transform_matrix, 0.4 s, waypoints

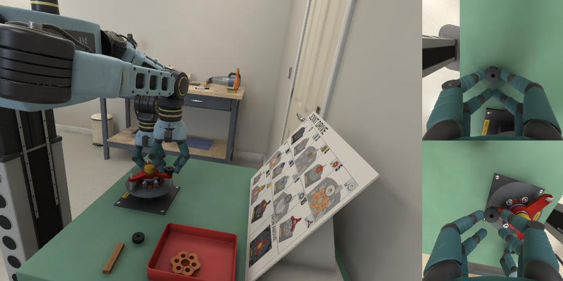R 415 -17 99, 0 0 -100, -94 -34 -1, 23, tips 19 -21 131, 19 19 131, -19 18 131, -19 -18 131. L 291 101 17, 0 0 -100, 98 22 0, 20, tips 19 19 131, 19 -17 131, -19 -6 128, -19 7 127. Base. Camera 647 -583 403, -20 92 -34, 97 24 9
right matrix: 0.340 -0.940 0.004 0.415 -0.940 -0.340 0.005 -0.017 -0.003 -0.005 -1.000 0.099; gripper: 0.023; thumb: 0.019 -0.021 0.131; index: 0.019 0.019 0.131; middle: -0.019 0.018 0.131; ring: -0.019 -0.018 0.131
left matrix: -0.219 0.976 -0.001 0.291 0.976 0.219 -0.001 0.101 0.000 -0.001 -1.000 0.017; gripper: 0.020; thumb: 0.019 0.019 0.131; index: 0.019 -0.017 0.131; middle: -0.019 -0.006 0.128; ring: -0.019 0.007 0.127
base: 0.000 0.000 0.000

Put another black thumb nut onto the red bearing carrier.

right matrix: 0.586 -0.810 0.002 0.410 -0.810 -0.586 0.006 -0.018 -0.004 -0.005 -1.000 0.099; gripper: 0.006; thumb: 0.019 -0.012 0.128; index: 0.019 0.008 0.127; middle: -0.019 0.006 0.127; ring: -0.019 -0.007 0.127
left matrix: -0.219 0.976 -0.001 0.291 0.976 0.219 -0.001 0.101 -0.001 -0.002 -1.000 0.017; gripper: 0.005; thumb: 0.019 0.009 0.127; index: 0.019 -0.002 0.125; middle: -0.019 -0.003 0.126; ring: -0.019 0.003 0.126
